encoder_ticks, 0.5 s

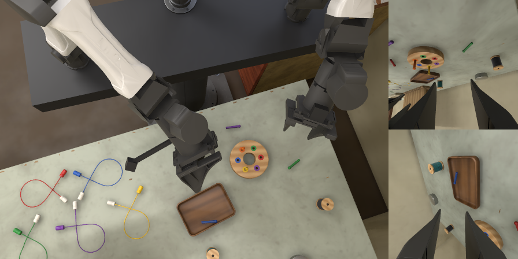R joints 38 11 128 -10 99 -60, 447 -76 906, 69 35 -63, -69 9 -71, 40. L joints 15 -9 136 10 78 -13, 386 186 914, 59 -38 -72, 55 84 0, 56. Camera 490 -92 1686, -21 5 -98, 23 97 1
2484,2169,3510,1939,3173,1369,40,2217,1947,3594,2165,2931,1896,56

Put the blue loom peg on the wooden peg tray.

done
